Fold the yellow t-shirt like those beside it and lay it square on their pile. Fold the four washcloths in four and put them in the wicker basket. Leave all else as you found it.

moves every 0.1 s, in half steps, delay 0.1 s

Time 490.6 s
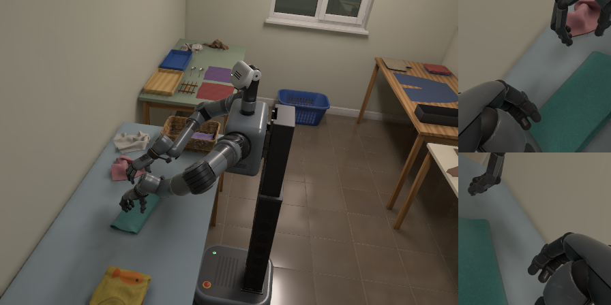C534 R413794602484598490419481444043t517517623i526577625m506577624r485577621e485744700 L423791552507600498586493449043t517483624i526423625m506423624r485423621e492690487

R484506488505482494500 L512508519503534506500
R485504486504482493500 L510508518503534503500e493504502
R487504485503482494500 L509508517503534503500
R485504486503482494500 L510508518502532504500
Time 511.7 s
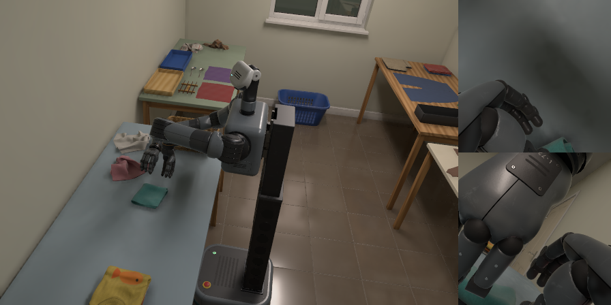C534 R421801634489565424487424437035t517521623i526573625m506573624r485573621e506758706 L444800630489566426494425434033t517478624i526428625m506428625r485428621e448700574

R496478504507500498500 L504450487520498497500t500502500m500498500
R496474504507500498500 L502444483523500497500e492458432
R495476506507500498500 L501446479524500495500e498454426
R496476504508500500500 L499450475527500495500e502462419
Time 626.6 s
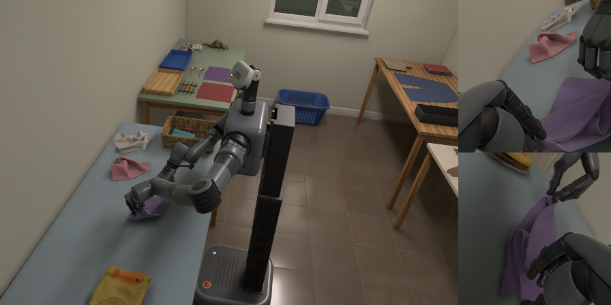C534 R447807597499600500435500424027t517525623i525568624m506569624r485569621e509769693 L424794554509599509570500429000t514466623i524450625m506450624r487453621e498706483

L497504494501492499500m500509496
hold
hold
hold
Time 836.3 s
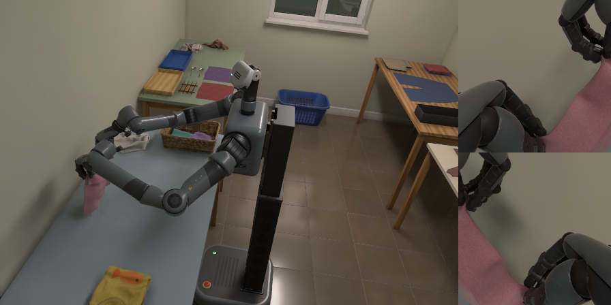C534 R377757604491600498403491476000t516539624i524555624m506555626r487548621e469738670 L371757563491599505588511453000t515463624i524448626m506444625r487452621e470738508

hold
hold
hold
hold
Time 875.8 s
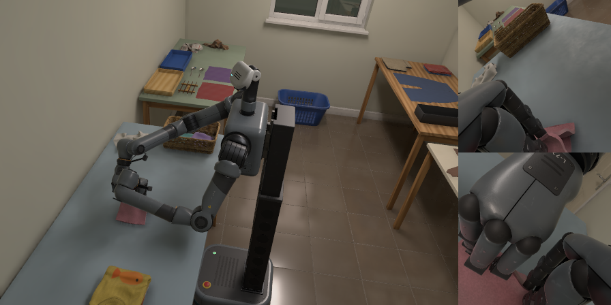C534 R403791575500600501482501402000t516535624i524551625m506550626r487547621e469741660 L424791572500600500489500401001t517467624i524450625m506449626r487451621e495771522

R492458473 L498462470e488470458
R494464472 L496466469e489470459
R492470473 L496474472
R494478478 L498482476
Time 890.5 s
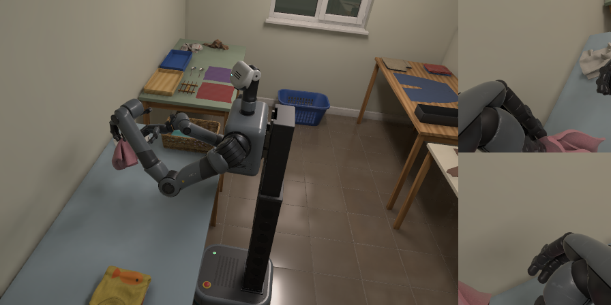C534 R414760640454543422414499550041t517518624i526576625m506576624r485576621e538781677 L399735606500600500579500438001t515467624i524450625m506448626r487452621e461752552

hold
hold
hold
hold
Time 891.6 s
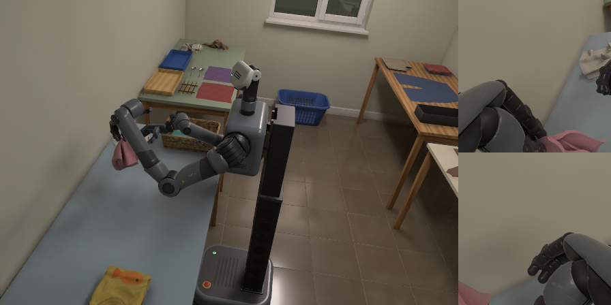C534 R414760640454543422414499550041t517518624i526576625m506576624r485576621e538781677 L399735606500600500579500438001t515467624i524450625m506448626r487452621e461752552

Re496484562
Re494474582
Re490466584
R499500501e488462580
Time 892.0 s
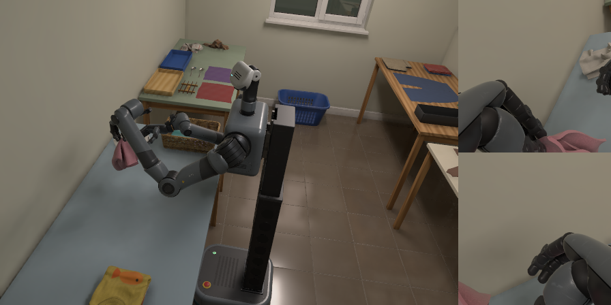C534 R414760640454543422414499550041t517518624i526576625m506576624r485576621e537776692 L399735606500600500579500438001t515467624i524450625m506448626r487452621e461752552

Re487458575
Re486454570
R500498500e483452564
R501498501499502501500e482450560
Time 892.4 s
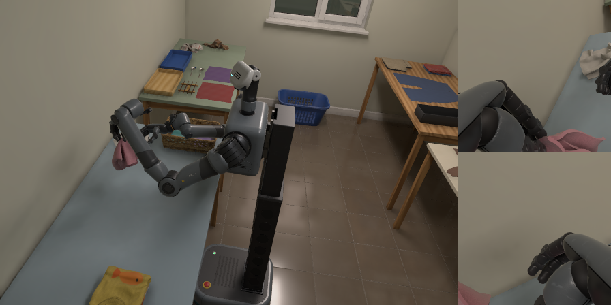C534 R414760640455543422413500550041t517518624i526576625m506576624r485576621e533766707 L398735606500600500579500438001t515467624i524450625m506448626r487452621e461752552

Re480448556
R499498501e479446552
Re477446544
R500500500t500503500i500498500m500499500r500498500e480448539
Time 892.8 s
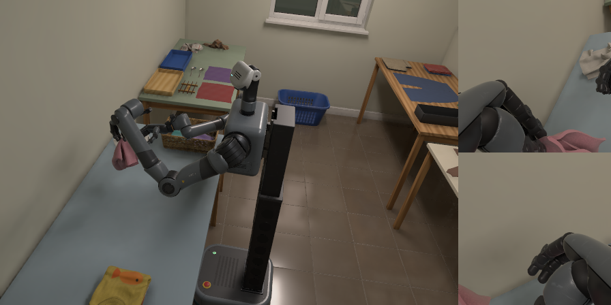C534 R414760640454542422414499551041t517518624i526576625m506576624r485576621e529755718 L399735606500600500579500438001t515467624i524450625m506448626r487452621e461752552

R510506493499504501500i500499500r500497500e495480514
R521514487497510503500t500509499i500496500m500498500r500497500e517522485
R529520475494514503500t500501500i500498500m500497500e531554461
R533522468494518503500t500505499i500496500m500498500
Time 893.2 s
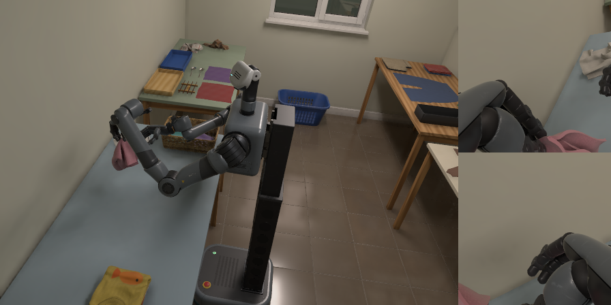C534 R416762638450541424416499555034t517524623i526573625m506574624r485573621e531757716 L398735606500600500579500438001t515467624i524450625m506448626r487452621e461752552

R530524462493522504500t500497500i500499500
R523524458492524506500
R513522454492524506500i500501500
R503520450492524506500e509552412
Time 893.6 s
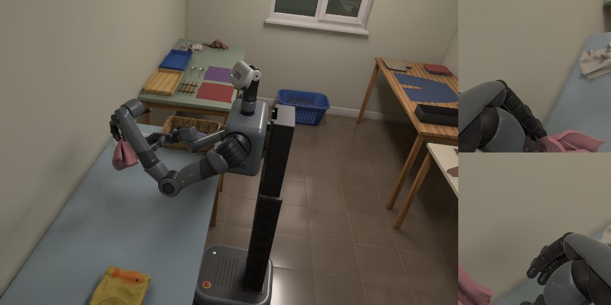C534 R422767631436535431427500568034t517522623i526571625m506573624r485573621e538772700 L399735606500600500579500438001t515467624i524450625m506448626r487452621e461752552

R491516448493526507500e492544413
R480514445495524509500
R472512448496520507500
R469510457496516504500
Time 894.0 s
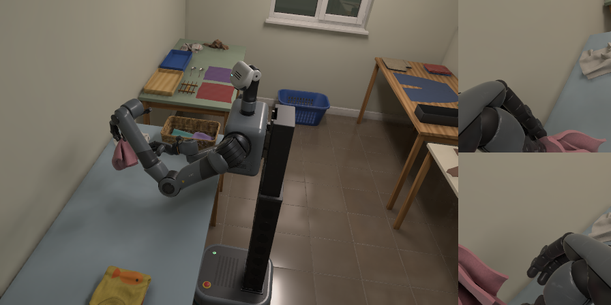C534 R418770620423528442440500580035t517521623i526572625m506573624r485573621e534780681 L399735606500600500579500438001t515467624i524450625m506448626r487452621e461752552

R469508465
R468508473499502501500
R468506481
R471506487
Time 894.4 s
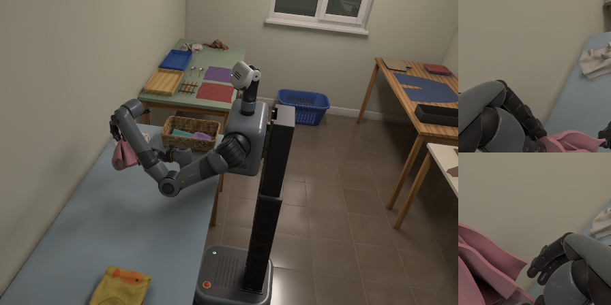C534 R411771613420526446445500583035t517521623i526572625m506573624r485573621e528781673 L399735606500600500579500438001t515467624i524450625m506448626r487452621e461752552

R483504492e482496496
Re490498502
hold
hold
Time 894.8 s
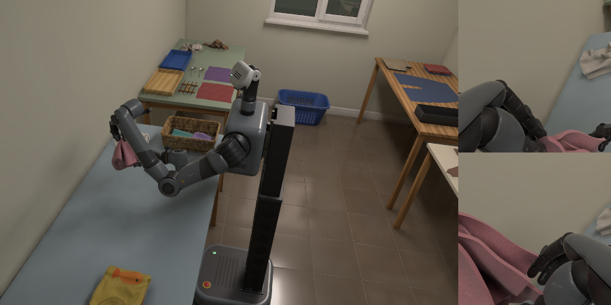C534 R408772611420526446444500583035t517521623i526572625m506573624r485573621e525781673 L398735606500600500579500438001t515467624i524450625m506448626r487452621e461752552

hold
hold
hold
hold
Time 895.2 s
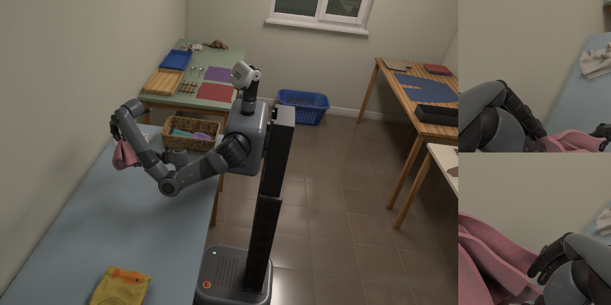C534 R408772611420526446444500583035t517521623i526572625m506573624r485573621e525781673 L398735606500600500579500438001t515467624i524450625m506448626r487452621e461752552

hold
hold
hold
hold
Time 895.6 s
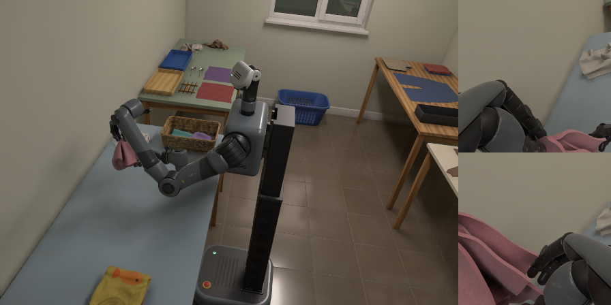C534 R408772611420526446444500583035t517521623i526572625m506573624r485573621e525781673 L399735606500600500579500438001t515467624i524450625m506448626r487452621e461752552

hold
hold
hold
hold
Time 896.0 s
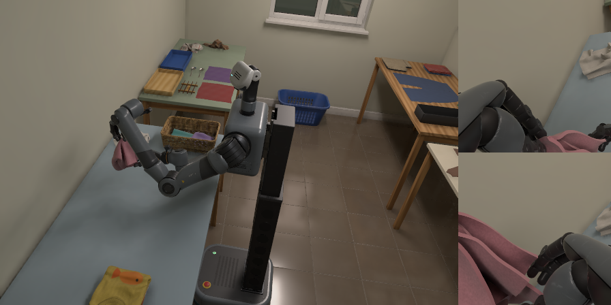C534 R408772611420526446444500583035t517521623i526572625m506573624r485573621e525781673 L399735606500600500579500438001t515467624i524450625m506448626r487452621e461752552

hold
hold
hold
hold
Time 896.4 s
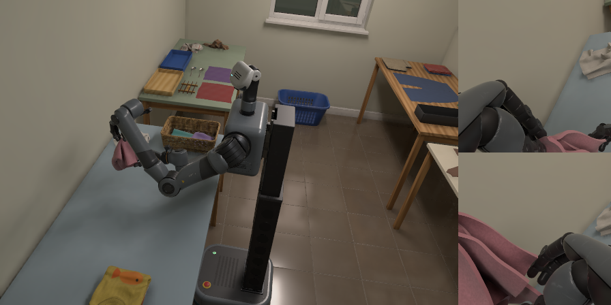C534 R408772611420526446444500583035t517521623i526572625m506573624r485573621e525781673 L399735606500600500579500438001t515467624i524450625m506448626r487452621e461752552

hold
hold
hold
hold
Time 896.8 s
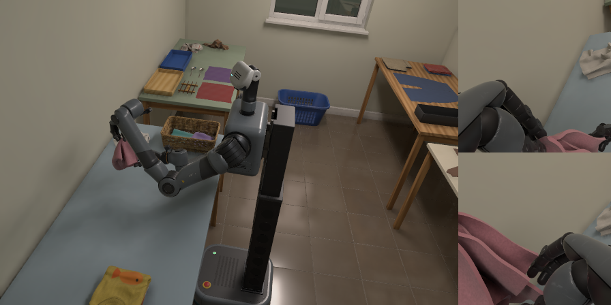C534 R408772611420526446444500583035t517521623i526572625m506573624r485573621e525781673 L399735606500600500579500438001t515467624i524450625m506448626r487452621e461752552

hold
hold
hold
hold
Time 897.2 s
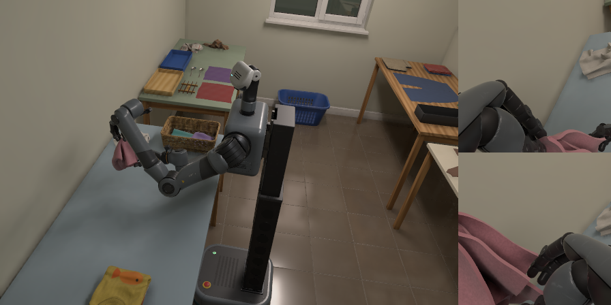C534 R408772611420526446444500583035t517521623i526572625m506573624r485573621e525781673 L399735606500600500579500438001t515467624i524450625m506448626r487452621e461752552

hold
hold
hold
hold
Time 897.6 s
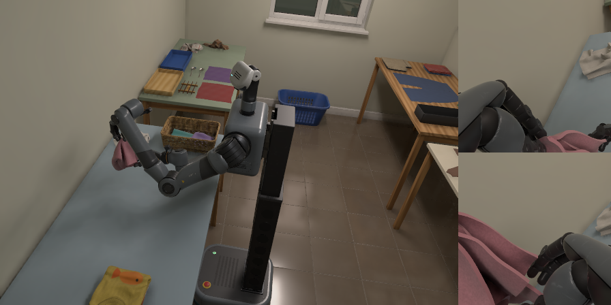C534 R408772611420526446444500583035t517521623i526572625m506573624r485573621e525781673 L399735606500600500579500438001t515467624i524450625m506448626r487452621e461752552

hold
hold
hold
hold
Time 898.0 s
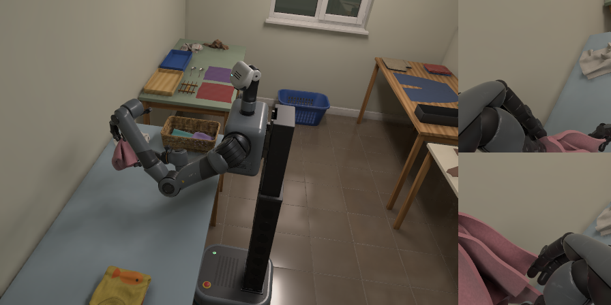C534 R408772611420526446444500583035t517521623i526572625m506573624r485573621e525781673 L399735606500600500579500438001t515467624i524450625m506448626r487452621e461752552

hold
hold
hold
hold
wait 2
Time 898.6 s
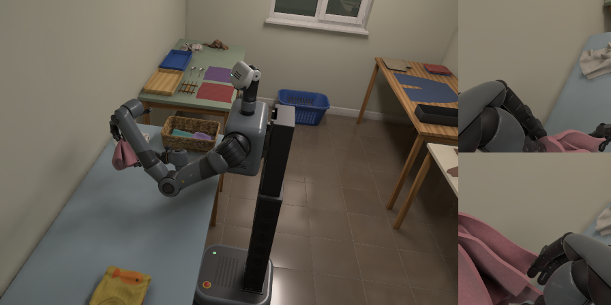C534 R408772611420526446444500583035t517521623i526572625m506573624r485573621e525781673 L399735606500600500579500438001t515467624i524450625m506448626r487452621e461752552

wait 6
Rt500504500i500496500m500496500r500496500
Ri500495500m500495500r500495500
Rt500504500i500495500m500495500r500495500
Rt500503500i500495500m500495500r500495500
Rt500503500i500495500m500495500r500495500
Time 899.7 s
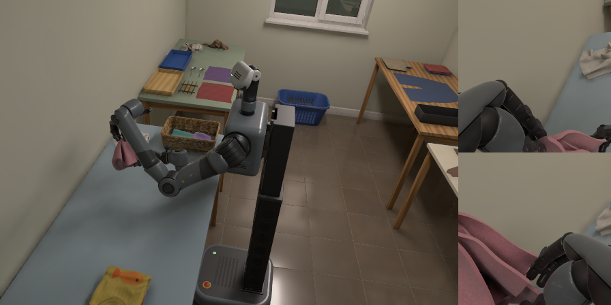C534 R408772611420526446444500583025t517525623i525567625m506567624r486567621e525781673 L399735606500600500579500438001t515467624i524450625m506448626r487452621e461752552

Rt500503500i500495500m500495500r500495500
Rt500503500i499495500m500495500r500495500
Rt500503500i499495500m500495500r500495500
Rt500503500i499494500m500495500r500495500
